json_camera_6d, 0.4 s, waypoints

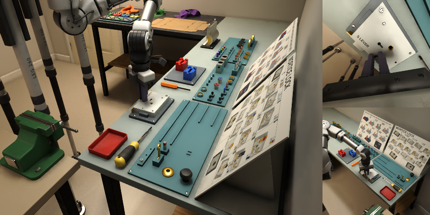R -70 -40 932, 2 83 56, 58 45 -68, 13. Camera 529, -2 -83 -56
{"arm": {"position": [-0.070, -0.040, 0.932], "rotation": [0.813, -0.341, 0.471, 0.581, 0.449, -0.678], "gripper": 0.013}}

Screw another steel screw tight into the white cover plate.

{"arm": {"position": [-0.070, -0.039, 0.933], "rotation": [0.818, -0.338, 0.465, 0.574, 0.453, -0.682], "gripper": 0.000}}
